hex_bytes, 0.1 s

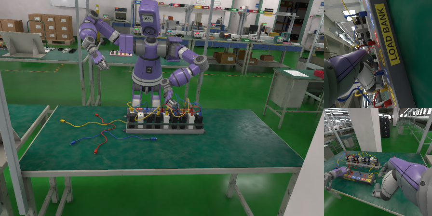R -315 425 1528, 62 77 12, 15 3 -99, 9, tips 17 30 107, 18 64 108, 6 44 74, -10 40 66. L 148 633 1419, 74 46 -48, 56 -4 83, 9, tips 18 -29 107, 18 -64 108, 7 -44 73, -10 -40 65. Base. Camera 692, 3 40 91, 100 -7 0

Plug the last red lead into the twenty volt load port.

800800800800800800E84800800800800800800800800800800800800813801771800800800E5A800800800800800800800800800800800800800800800
